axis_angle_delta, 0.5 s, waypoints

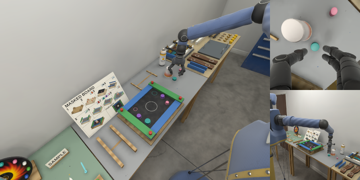R 605 -696 960, 0 0 -100, -92 -39 0, 48, tips 0 -36 176, 15 34 178, -15 35 178. Base. Camera 375 257 1773, 41 -53 -74, -83 -55 -7

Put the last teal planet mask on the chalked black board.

position: 0.1 0.3 -5.3; rotation: -0.61 -0.24 -0.75 0.6; gripper: 5.0; thumb: 0.0 -0.1 0.0; index: 0.0 0.1 0.0; middle: 0.0 0.1 0.0
base: 0.0 0.0 0.0
